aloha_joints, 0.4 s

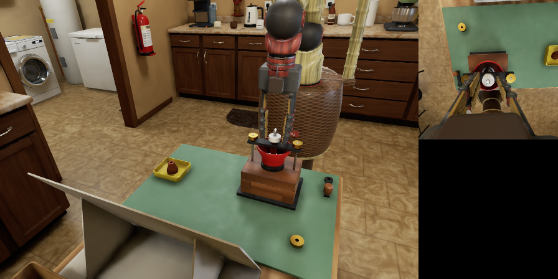R joints 1 15 28 84 0 53 1, 628 -11 1042, -1 0 -100, -4 -100 0, 44. Torso joints 254. Camera 1267 78 1399, -79 -35 -51, -38 93 -5
[0.021, 0.255, 0.489, 1.473, 0.003, 0.926, 0.021, 0.33, 0.254]

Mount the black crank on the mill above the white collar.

[-0.002, 0.213, 0.452, 1.471, 0.002, 1.007, 0.045, 0.23, 0.254]
